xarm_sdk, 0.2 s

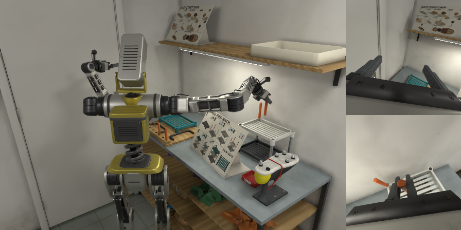R 303 -777 360, 32 -67 -67, -91 -42 0, 15. L 491 220 575, 90 -43 -7, -43 -90 -7, 110. Base. Camera -1224 -275 914, 92 5 -38, 4 -100 -3
right.set_servo_cartesian([303.5, -777.3, 360.3, -179.7, -47.7, -65.2])
right.set_gripper_position(117)
left.set_servo_cartesian([490.5, 220.5, 574.8, -134.5, -84.3, -71.1])
left.set_gripper_position(850)
base.move(0.0, 0.0, 0.0)

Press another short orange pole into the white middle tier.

right.set_servo_cartesian([272.3, -825.4, 354.3, -179.7, -47.7, -70.7])
right.set_gripper_position(3)
left.set_servo_cartesian([490.7, 220.4, 574.7, -134.6, -84.3, -71.0])
